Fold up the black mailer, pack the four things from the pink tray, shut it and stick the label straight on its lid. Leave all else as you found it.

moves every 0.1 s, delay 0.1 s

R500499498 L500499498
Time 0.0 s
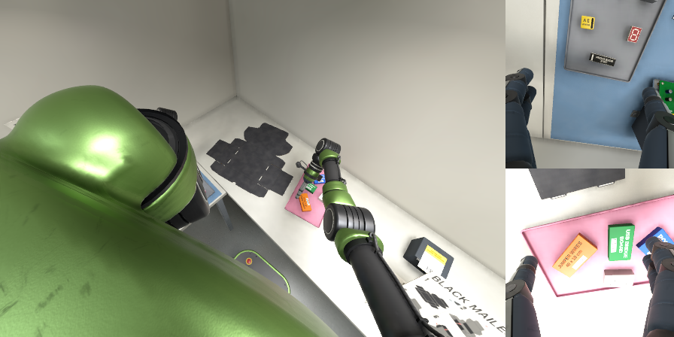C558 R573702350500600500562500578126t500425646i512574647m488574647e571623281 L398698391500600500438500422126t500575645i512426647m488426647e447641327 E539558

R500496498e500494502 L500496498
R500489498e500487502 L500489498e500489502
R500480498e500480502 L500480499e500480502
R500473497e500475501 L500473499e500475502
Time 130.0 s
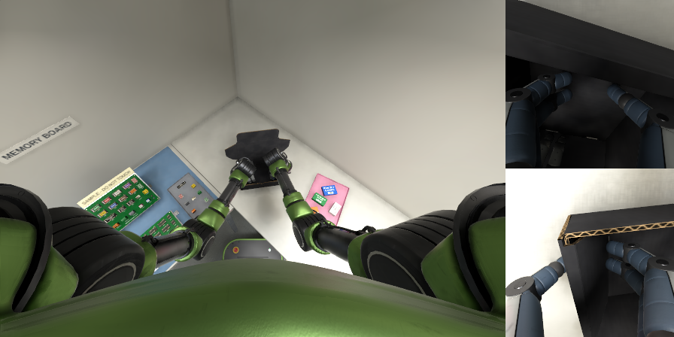C563 R543731356492600504402493484035t500474645i512527646m488526646e556655271 L503733357518598503467503594042t500530645i512471646m488471647e461656264 E500563

R504502501t500507498m500494499
R504501501t500506498i500495499m500494499 Li500496502
R504500501t500506499i500494499m500493499
R504501500t500506499i500493499m500491499
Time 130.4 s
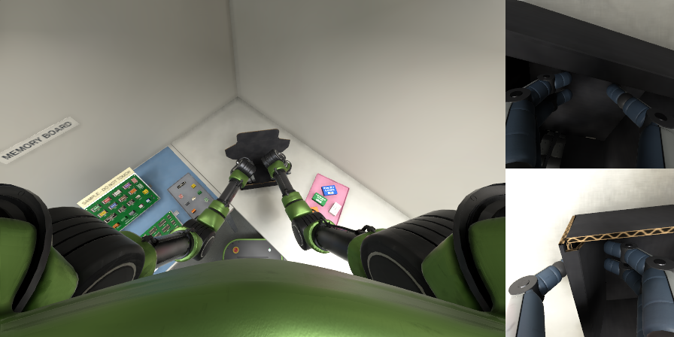C563 R545732356496600505401497485027t500480644i512524646m488524646e556655272 L503732357518598503467503594042t500530646i512471647m488471647e462656264 E500563

R504501501t500506499i500491498m500490498
Rt500506498i500490498m500489498 Lt500505501
R504501501500500501500t500507498i500489497m500487497
R504501501500500502500i500488497
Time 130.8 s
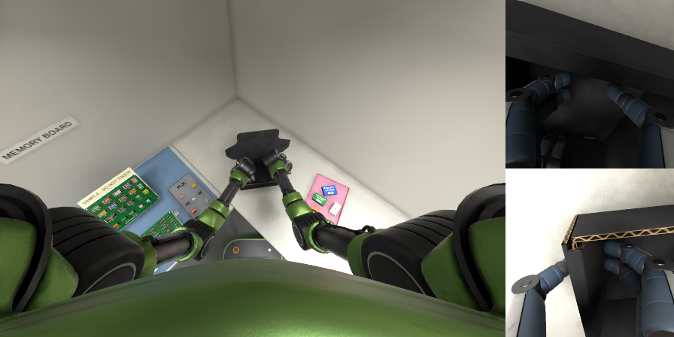C563 R545732356496600505401496485024t500482644i512524646m488523646e556655272 L503732357518598503467503594042t500530646i512471647m488471647e462656264 E500563

R505500500499500504500t500508497m500486496
R505500500499500507500t500508497i500487497m500485496
R505499501498500510500i500486496 Li500497502
R505498501498499512500t500508497m500484495 Lt500506501
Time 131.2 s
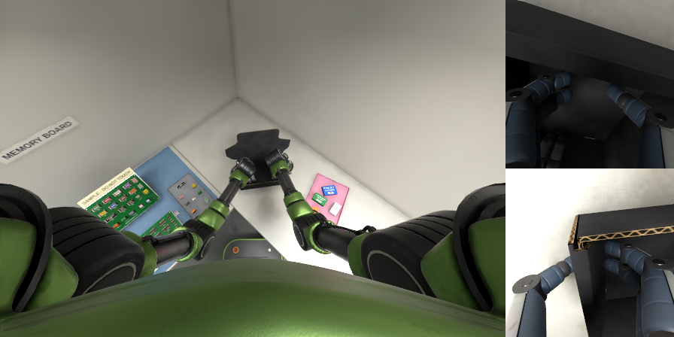C563 R546732356491599504402492484023t500484643i512524646m488523646e557655271 L503732357518598503467503594042t500530646i512471647m488471647e462656264 E500563

R505497501498499513500t500509496i500485495m500483494
R505496501498499513500t500511496i500484495m500482494
R504496501499500509500t500512496i500485495m500483494
Rt500512495i500486495m500484494
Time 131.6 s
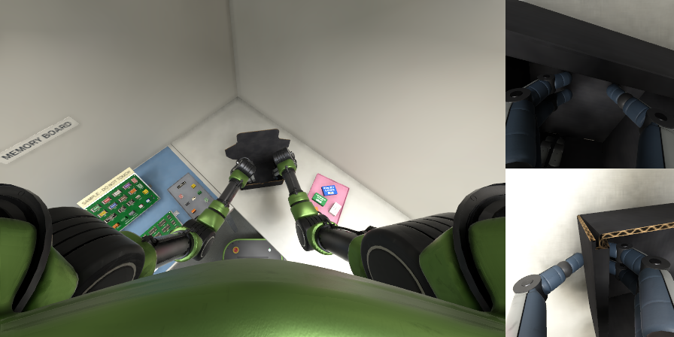C563 R546732356477597501404477484016t500486642i512519645m488518645e559655270 L503732357518598503467503594042t500530646i512471647m488471647e462656264 E500563

Rt500513495i500487495m500484494
Rt500514494i500487495m500485494 Lt500506500
Rt500514495m500486495
R500497500t500514494
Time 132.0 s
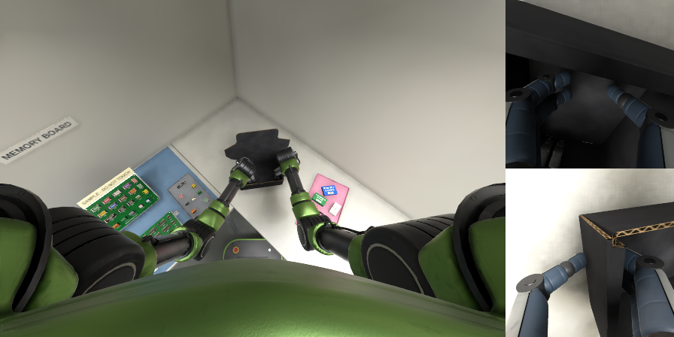C563 R547732356473596501405473484005t500489642i512511644m488511644e559656270 L503732357517598503467503594042t500530646i512471646m488471647e461656264 E500563

Ri500490497m500487495
Rt500515493i500489496m500486494 Lt500505501
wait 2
R499497499 Lt500505502
R499496499
hold
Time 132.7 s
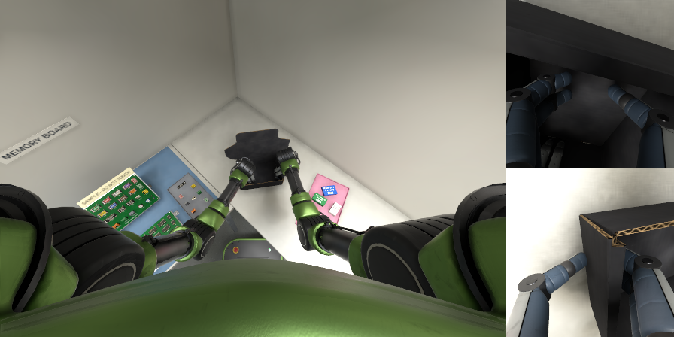C563 R547732356473596501405473484004t500490642i512511644m488511645e559656270 L503732357518598502467504594042t500531645i512471646m488471647e461656264 E500563

hold
hold
R499499500500500498500t500514494i500490496 L499493497t500508501i500494502m500497500
R499499500501499496500t500513495i500492497m500488495 L499478497499498499500t500507501m500498500
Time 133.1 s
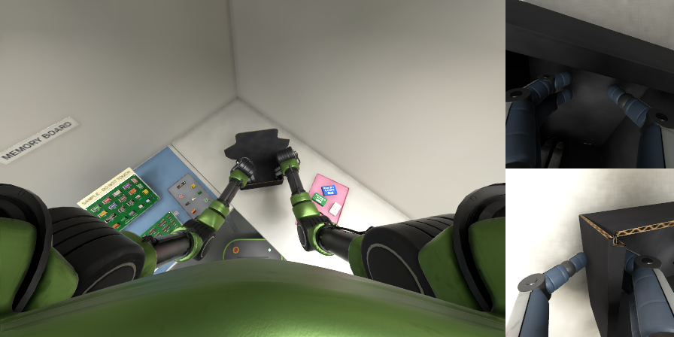C563 R546731356473596501405473484004t500489643i512511644m488511645e559656270 L503732357517598503467503594042t500530646i512471647m488471647e461656264 E500563

R498499500501499495500t500511496i500493497m500489495 L503473497497490493500t500506501i500494502
R499500498501499494500t500510496 L508475497495480487500t500496499i500502499m500501500
R499501498501500493500i500493498m500490496 L515484499492472481500t500494499i500508498m500503500
R499501498501500493500t500509497i500494498 L523489505491469477500t500496499i500506498m500502500
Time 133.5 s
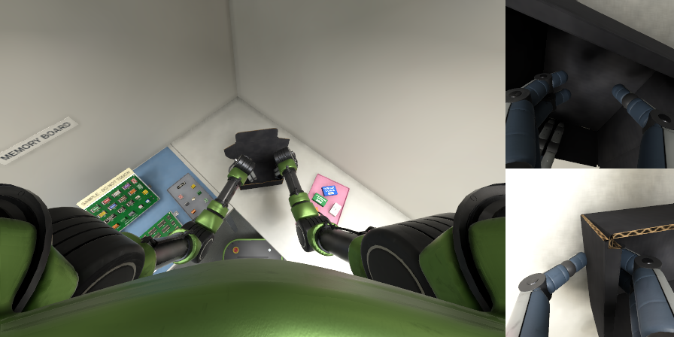C563 R546731356478598502404479483004t500490643i512511645m488511645e559656268 L504725355524597502458508591052t500537647i512465649m488470647e460657261 E500563

L528491511491468475500t500497499i500504499m500502500
Ri500493498 L529492515490467474500t500493499i500506499m500505499
Rt500510496 L529492517489467474500t500499500i500501500m500501500
L528491518489468474500t500495499i500505499m500504499
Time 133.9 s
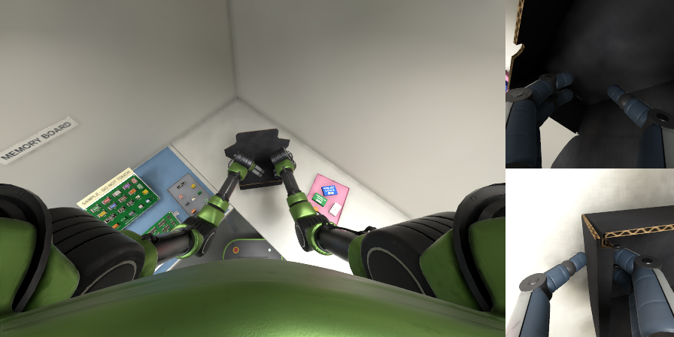C563 R546732356484599502403485483005t500489644i512511645m488511645e558655269 L515722360552585507432536564038t500529645i512474646m488473646e462656266 E500563

L529490518488468475500t500499500i500500501m500500501
L530490517487469475500t500496500i500503500m500502500
L533490516484470475500t500498501i500500501
L535492512482471476500t500497499i500503499m500503499
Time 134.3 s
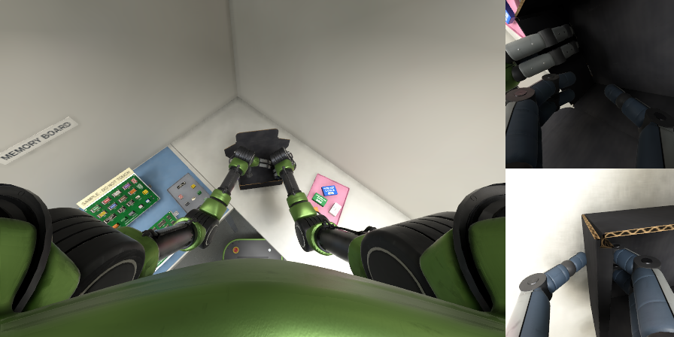C563 R546732356484599502403485483005t500489644i512511645m488511645e558655269 L524719366569571518428561534035t500527645i512475647m488474646e464654271 E500563

L534493508480473477500t500498500i500501500m500502500
L530497503480475480500t500496499i500504499m500503500
L520505500484482485500t500500501i500500501m500500501
L511513499490489491500t500497500i500503500m500502500
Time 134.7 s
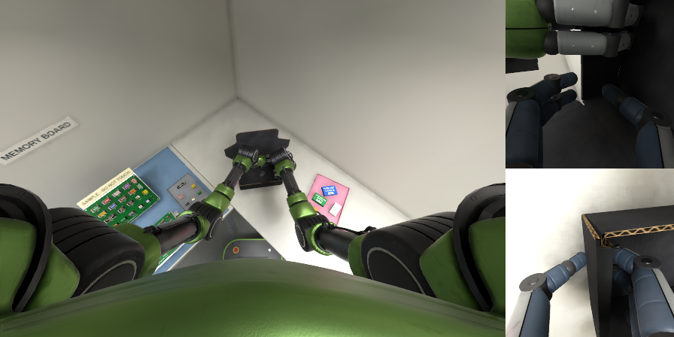C563 R546732356484599502403485483005t500489644i512511645m488511645e558655269 L537716369579554530446584492029t500523645i512478646m488477646e467652277 E500563

R500501499 L503516498495495496500t500501501i500499500m500499500
R500503499500500499500 L499515498
R500504499 L497513499m500499500
R499504499 L496513499t500501500
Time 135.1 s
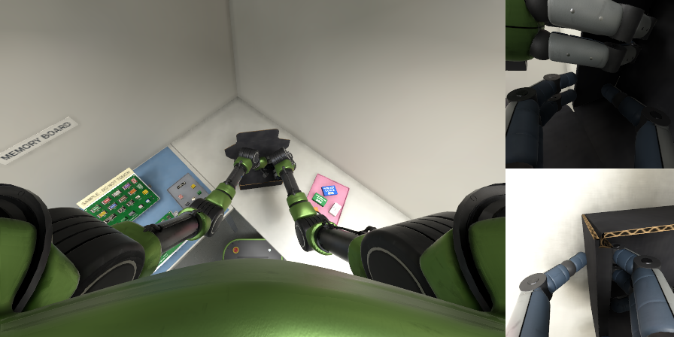C563 R546732356484599502403485483004t500489644i512511645m488511645e558655269 L538721370580551532451586483030t500523645i512475647m488476646e468651280 E500563

R499506499501500499500 L497515499
R499507499 L497516499m500504500
L498515499i500509499m500507500
Li500514498m500511499
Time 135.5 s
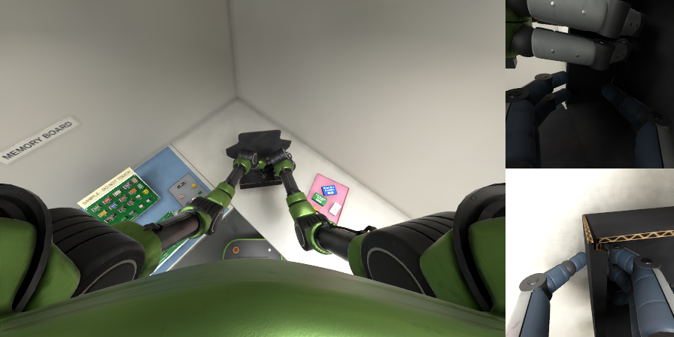C563 R547733357486599504402486483004t500490643i512511645m488511645e558655271 L538724371580550532453587484040t500524645i512466648m488468647e469650282 E500563

R499506499499500500500 Li500518497m500515498
Li500521497m500517498
Li500523496m500519497
Li500526495m500521496
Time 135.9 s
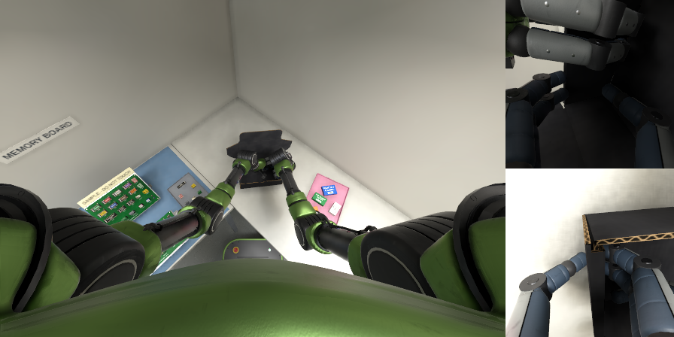C563 R547733357486599504402487483004t500490643i512511645m488511645e558655272 L538724371581549532453587485041t500524645i512464648m488467648e468650283 E500563

Li500527495m500522496
Li500528494m500523495
Li500529493m500524495
Rt500513495i500490496m500486494 L501507499498501503500i500530492m500524494
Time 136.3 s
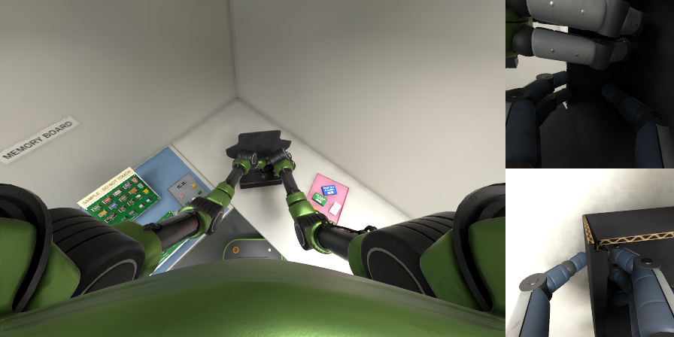C563 R547733358486599504402487483004t500490643i512511645m488511645e558655272 L538723371581549532454587485038t500524645i512468648m488470648e468650283 E500563

R499505499499501499500t500514494i500489495 L504498499498502503500i500530491m500525494
R499504499499501498500t500509497i500492497m500489496 L503483499497503504500i500529491m500524494
R499502499500501498500t500506498i500495498m500491496 L497467498i500526491m500521494
R499500498500502498500t500503499i500497499m500495498 L488463496503507506500t500501500i500518493m500513495
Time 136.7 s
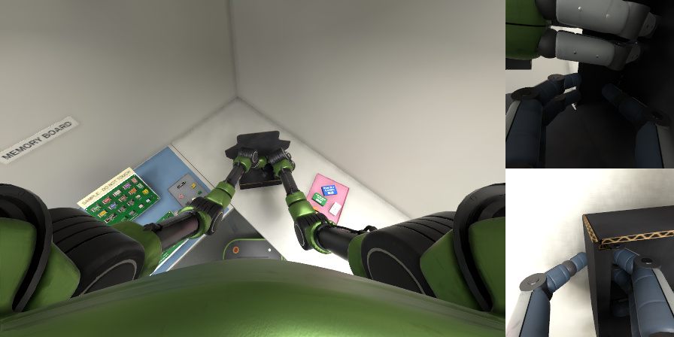C563 R547733357487599503402488483004t500490643i512511645m488511645e557655271 L539720371581549531453587485025t500524645i512482645m488482646e468650282 E500563

R499498498501502498500t500501500i500499500m500499500 L484473494512515510500i500499500m500494501
R499495497500502498500t500499500i500501500m500501500 L479491490518524516500t500502500i500482506m500483504
R499492498t500498500i500503500m500502500 L475505488521529520500i500478507m500482505
R500486498500501500500t500500499i500501499m500500499 L470511487521531523500t500502500i500482505m500486503
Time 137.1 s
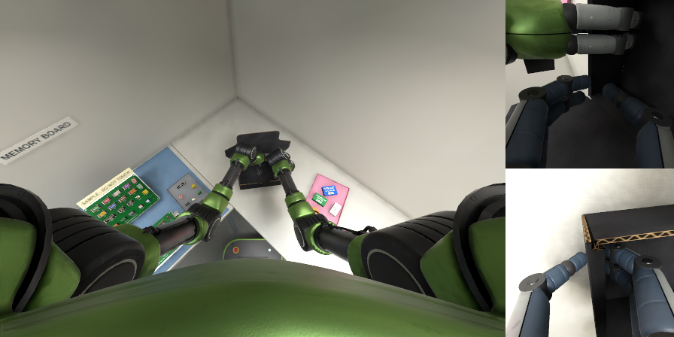C563 R546732356490599504402490486007t500489644i512513646m488513646e557655269 L533712368579557522440580506021t500525645i512489643m488485644e466652276 E500563

R500480499500500502500t500499500i500501500m500501500 L468514486520532524500i500489502
R500470499500500504500t500491500i500508500m500508500 L466514485518532525500t500502500i500494501m500495501
R500459499499500506500t500487501i500509501m500511500 L466514484516532526500m500497500
R502456501497500508500t500488502m500510501 L465513484515532527500t500502500i500497500m500497500
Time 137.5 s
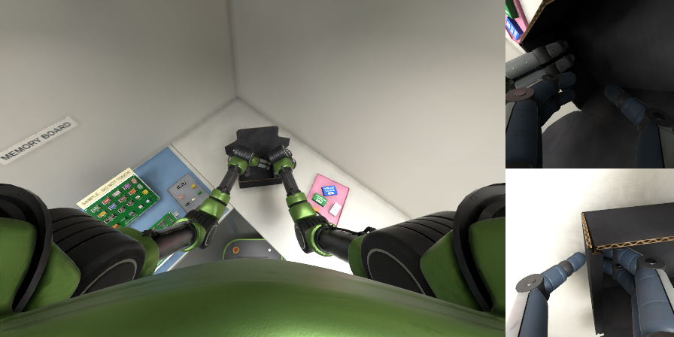C563 R546724356487599504402488486016t500484644i512517645m488517645e558656268 L522717363566575509431555547036t500527645i512475646m488474647e463654271 E500563

R506462504494500510500t500494502m500505501 L465513485513532528500
R515474514492501511500t500500501i500500501m500500501 L467512487512532528500t500502500i500498500
R526485525492503511500 L471511491511532526500t500501500m500499500
R536492534494505510500t500501500i500500501m500499500 L478510494511530524500t500501500i500499500m500499500
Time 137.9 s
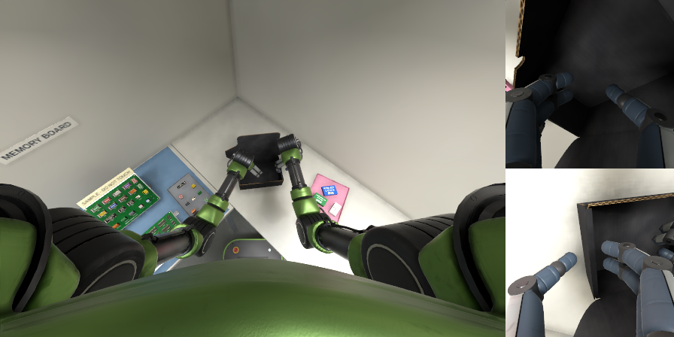C563 R548713358477597499403477487031t500475645i512523646m488524646e559655271 L511721359544590502440528575040t500529646i512472646m488472647e462656266 E500563

R541495538496506510500t500506498i500496499m500496499 L485509497510527520500i500499500
R542494539498504510500t500503500i500497500m500497500 L491514499507520515500
R542492538500501511500t500505499i500496499m500497499 L496525498504512508500
R536491541503502512500t500509497i500492498m500493498 L498529498
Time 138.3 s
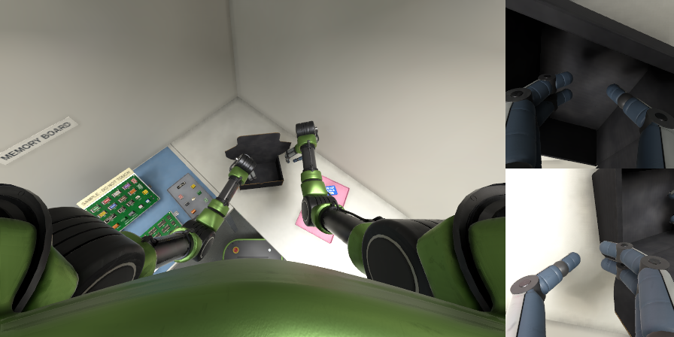C563 R562711371463593494407463495023t500480645i512520646m488520646e563650285 L504726357519598502465505593041t500530646i512471647m488471647e461656263 E500563

R525490545506506514500t500500501i500499500m500500501 L499525498
R507490548506510516500t500504499i500496499m500496500 L499516499
R489490546505511517500t500498502i500500501m500500501
R473491536502508519500t500501501i500498501m500496500 Lt500502501
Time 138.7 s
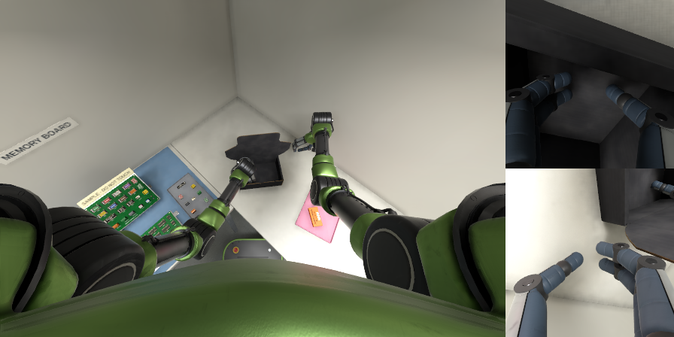C563 R568707388448585501415448499016t500484644i512516646m488517646e570642300 L503733358518598503467503594040t500529645i512471646m488471647e461656264 E500563

R462492521499502519500t500502500i500498500
R464494508498498516500t500510496i500492497m500492497
R476496501498498510500t500501500i500499500m500499500 Lt500503501i500501501
Rt500505498i500495499m500496499 Li500501502
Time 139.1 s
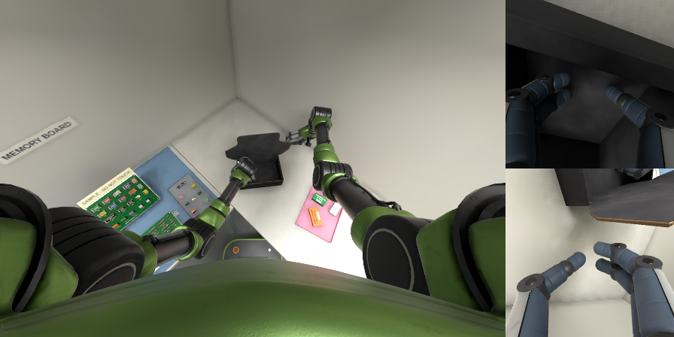C563 R557705395431573502427431501006t500489643i512511645m488512645e571634310 L503733358517598503467503594040t500528645i512470646m488471647e462656265 E500563

Rt500495503i500503502m500502502 Lt500504501
Rt500501500i500499500m500499500 Lt500505501i500502502
Rt500496502i500503501m500502501
hold
Lt500504502
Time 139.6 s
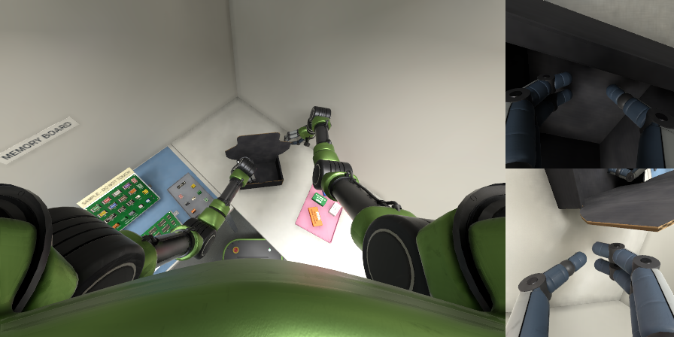C563 R556704395430571502429430502008t500487645i512512646m488513646e571634311 L503733358517598503467503594041t500529645i512471646m488471647e462656265 E500563

R499501500 Lt500505502
R499502500
Li500501502
hold
Lt500506501
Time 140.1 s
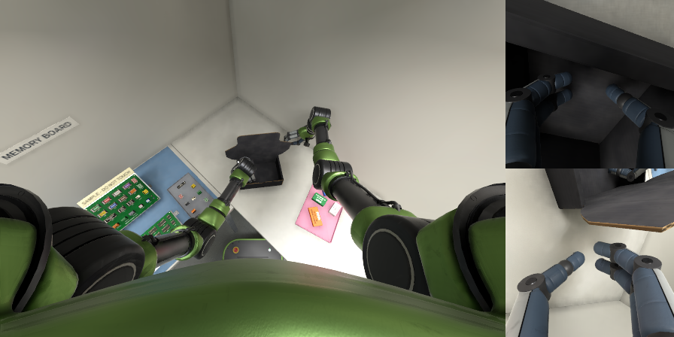C563 R555705395430571502429430502011t500485645i512513646m488513646e571634311 L503732358517598503467503594041t500529646i512471647m488471647e462656265 E500563

hold
Lt500506501
R500500498500499500500
R502500485500494500500 Lt500506501i500500501
R503500470500490501500
R501500458500488501500 Lt500507501
R496500454500489501500 Li500500501
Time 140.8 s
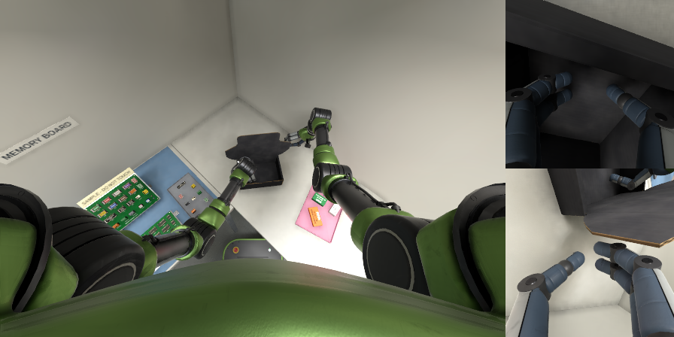C563 R556705392430571499429430499011t500485645i512513646m488513646e571636307 L503732358517598502467503594041t500529645i512471647m488471647e462656265 E500563

R486500455500492500500
R475500459500497500500i500502501 Li500499502
R463500469499502500500
R455500481499508500500i500505502 Lt500508502
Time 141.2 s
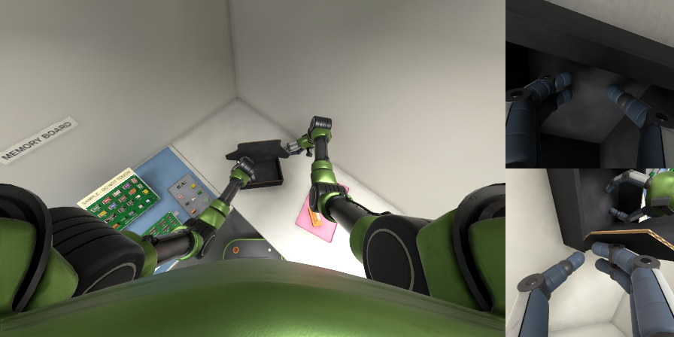C563 R553705376430571492430430491010t500485645i512511645m488513646e568646293 L503733358517598503467503594041t500529645i512471646m488471647e462656265 E500563

R454500494500516501500
R457501502500523501500
R465500509500528500500i500500499m500506502 Lt500504501
R473500511500528500500i500499499m500506502 Li500497501
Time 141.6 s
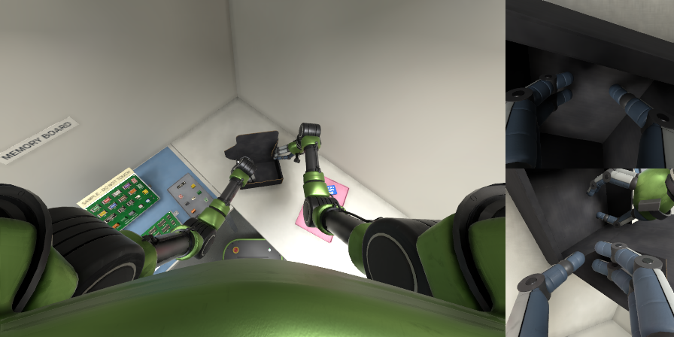C563 R539705372429571503429429502010t500485645i512515647m488510645e564651285 L503732358517598503467503594044t500533646i512473647m488471647e462656265 E500563

R484500509500521500500m500506502 Lt500503501
Rm500507502 Lt500502501i500496501
Rm500506502
Rm500506502 Lt500502501
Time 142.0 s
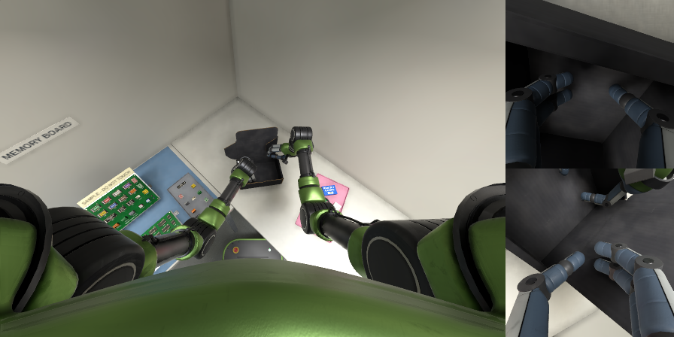C563 R532705375432571521432429521011t500485645i512514646m488513646e562652281 L504732359517598504467502594044t500532646i512472646m488471647e462656265 E500563

Rm500505502 Lt500502501i500496502
Lt500501501
hold
Rm500503501
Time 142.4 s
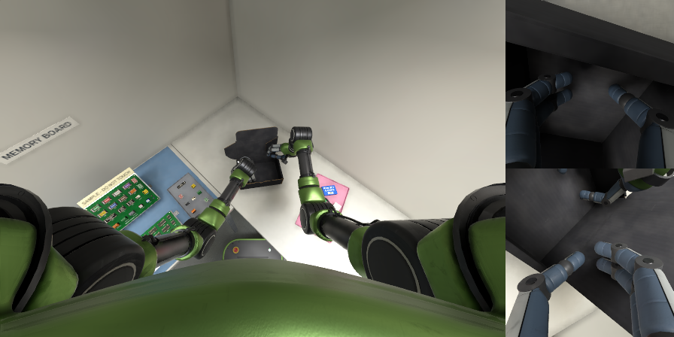C563 R532705375432571521433429521013t500485645i512514646m488516647e562652281 L504732358517598504467502594043t500532646i512472646m488471647e462656265 E500563

R504500497500494500500t500498500i500501500m500504501
R512501492500482500500 Lt500501500
R524501488500473500500t500496500i500503500m500506500 Lt500500499i500496502
R535502488500468500500 Lt500499500
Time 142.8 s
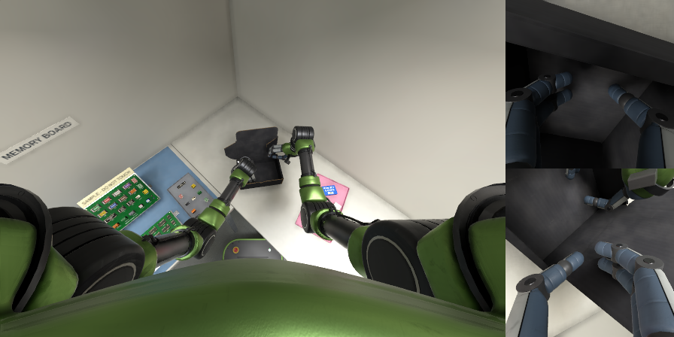C563 R535705373430571513431429513016t500484645i512515646m488518648e562652282 L504732358518598504467502594043t500532646i512472647m488471647e462656265 E500563

R543502488501471499500t500496500i500505500m500506499
R547503487502478497500 Li500495502
R540503481506481493500t500496500i500504500m500504499 L499500496t500502500i500493501m500497500
R525505472511478487500m500500499 L499484496i500492501
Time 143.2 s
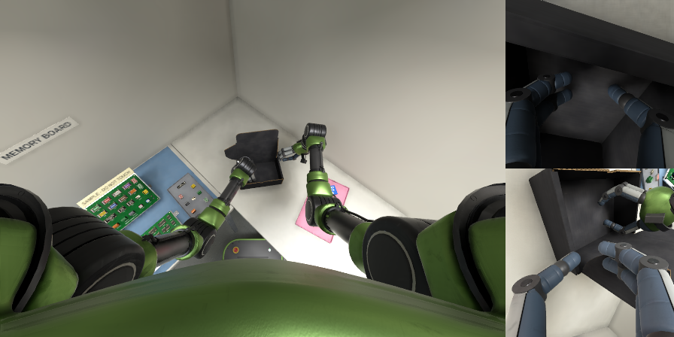C563 R549706369431572492429430489025t500480645i512519646m488524647e566650285 L503732358517598503467503594043t500531646i512471647m488471647e462656265 E500563

R500505465516473484500t500496500i500504500 L498472496501496494500t500501500i500493501m500499500
R472504461518468484500m500499500 L496465497503490484500i500499500
R452504460519465485500t500497500i500504500m500501500 L491469495504485475500t500498500i500503499m500501500
R442506461519463487500 L486471497505481470500t500492498i500508498m500506499
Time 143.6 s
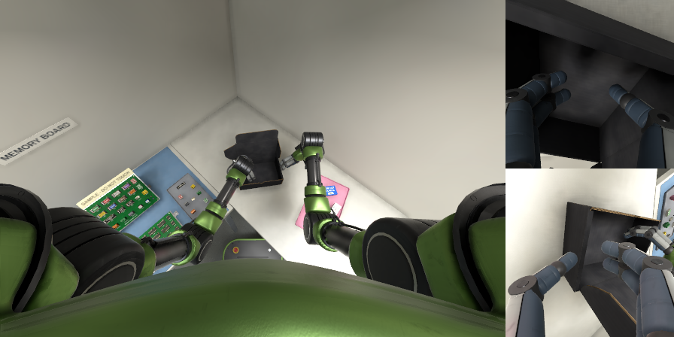C563 R550708358445583487427445460030t500476645i512523646m488523646e564655271 L503726357524597505463505593049t500533646i512465648m488469647e459657260 E500563

R445508471519463488500t500497500i500503500m500503500 L481471499506478467500t500496500i500506499m500503500
R455509485519464488500t500498500 L475471502507476467500i500505500
R468510502519465488500t500497500i500502500m500503500 L467475504506475468500t500499501i500504501m500502501
R479514516518465488500 L459481506505474471500t500497500i500502500m500503500
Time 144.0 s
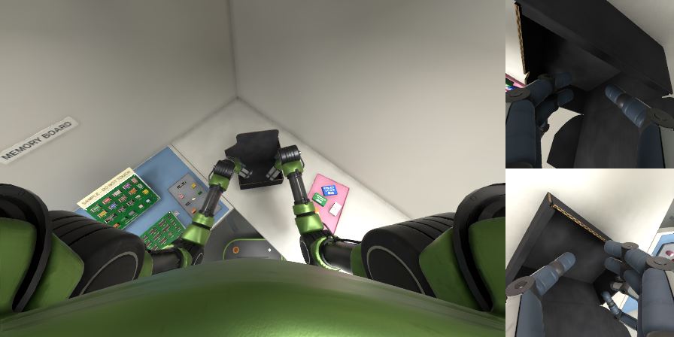C563 R532711349468594488450473418036t500473645i512526646m488526646e561658258 L497714358557579523443517580039t500528645i512471646m488473646e454658249 E500563

R489519524516468489500t500498500i500502500m500502500 L453490508501474476500t500490497i500506498m500508498
R498525527512473492500 L449500510496476482500t500498499i500502499m500502499
R503529524509480496500t500499500i500502500m500502500 L448508514490479487500t500493498i500507499m500506499
R505531518506486499500t500499500m500501500 L449514518484483492500t500501502i500501501m500501501
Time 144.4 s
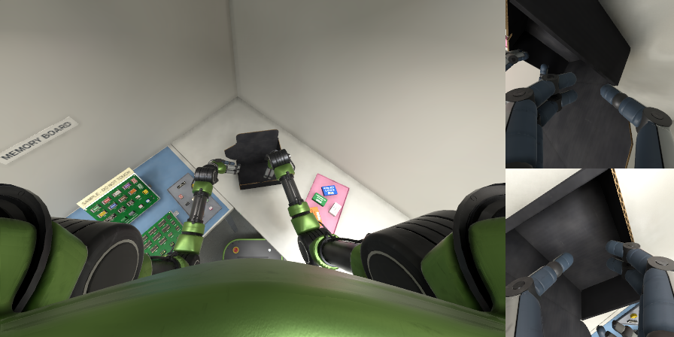C563 R528718357482598496482492402040t500471646i512528646m488528646e560657259 L481711361567561542429535561029t500522644i512476645m488478645e453658241 E500563

R504533510504491501500 L453515524477486494500t500498502i500503501m500503501
R503534505502495501500 L457510530471487494500i500503501
R502532501 L467500535467487492500t500496500m500504500
R501525499 L481487539464487490500i500505500m500504500
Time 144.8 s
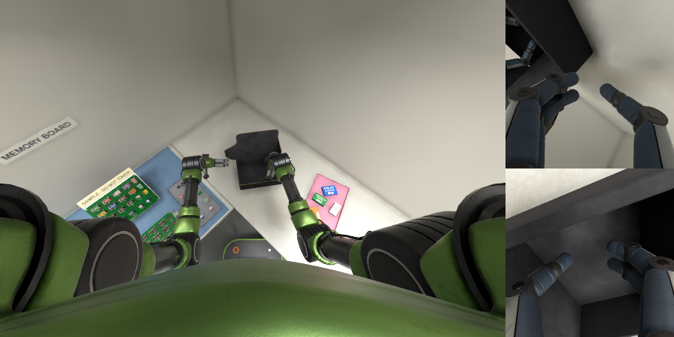C563 R529729361483598498492496400041t500470646i512529646m488529646e559657262 L465716370566566536425555535024t500521646i512479646m488480646e452658255 E500563

R500516498 L501475538463489491500t500495500i500505500m500505500
L519467532464492493500i500505500
Ri500499501 L526471523471495497500t500496499i500503499m500503499
Rt500497501 L519481513482498499500t500490496i500507497m500508497
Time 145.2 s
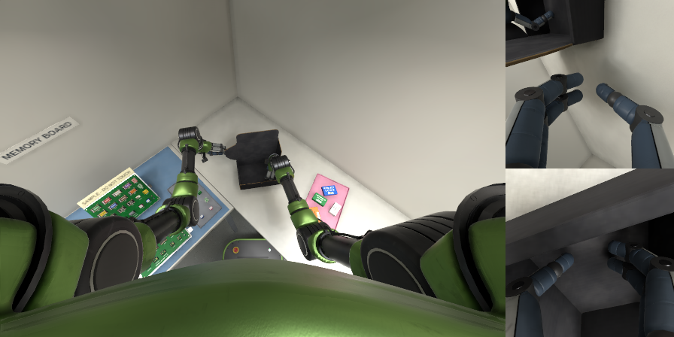C563 R530733362483598499493497400040t500472645i512530646m488529646e560657264 L466708382570570516429571499014t500516646i512484647m488485646e449650285 E500563

Lt500499500i500501500m500501500
hold
Rt500496501i500498502
Rt500496502
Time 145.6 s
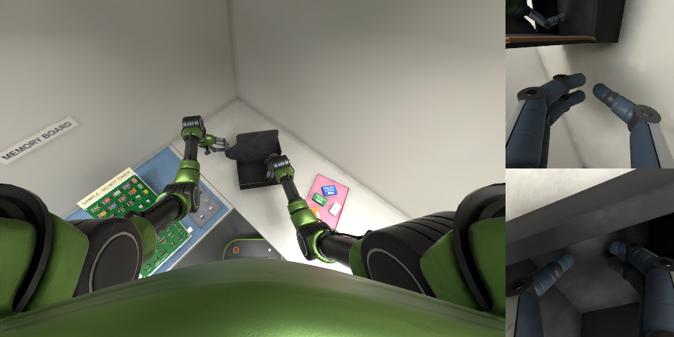C563 R530733362483599499493497400040t500472645i512530646m488529646e559657264 L469705384570571509430571491009t500513645i512486646m488487646e449645295 E500563

Rt500496502 L501500497t500501500
Rt500496502 L502500483500498500500t500501500
Ri500499502 L503501467500496500500
Rt500495501 L507501456
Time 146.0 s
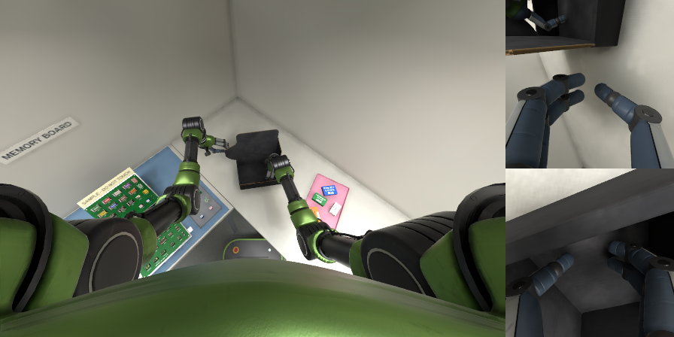C563 R530733362483599498493497400040t500472645i512530646m488529646e559657264 L469705381570571510430571490011t500515645i512486646m488487646e449646293 E500563

Rt500494501i500498502 L513500453
L523500458500499500500
Rt500494502 L533500465500499499500
L543500479500497499500
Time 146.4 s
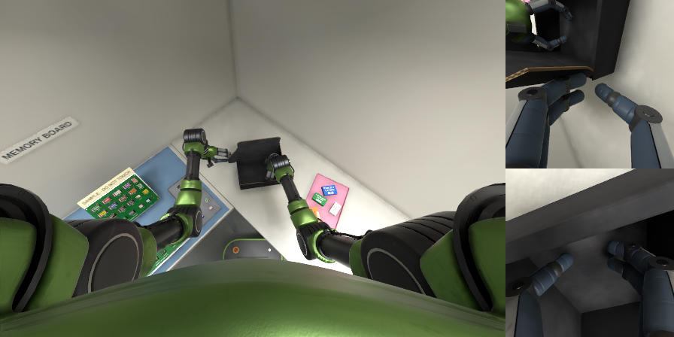C563 R530732362483599498493497400041t500471645i512528646m488529646e559657264 L475705367569571513430570488011t500515645i512488646m488487646e452653277 E500563

L548500492500493499500
Rt500494501 L547500505500485500500i500496501
L542500513500477500500i500497501m500497501
Rt500493501i500500501 L533500519500471500500i500499501m500495502
